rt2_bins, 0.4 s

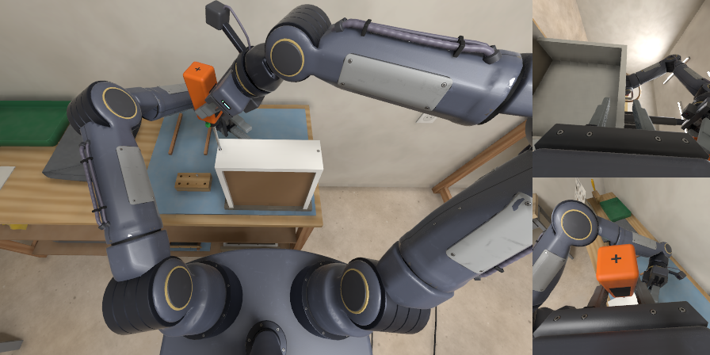R 386 112 435, 28 68 -67, 93 -38 1, 42. L 447 53 274, -70 -71 0, 0 0 100, 40. Base. Head 0 60. Camera 39 0 746, 50 0 -87, 0 -100 0

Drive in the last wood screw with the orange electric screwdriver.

0 128 128 126 128 128 128 182 128 128 128 128 128 128 161 128 128 128 128 128
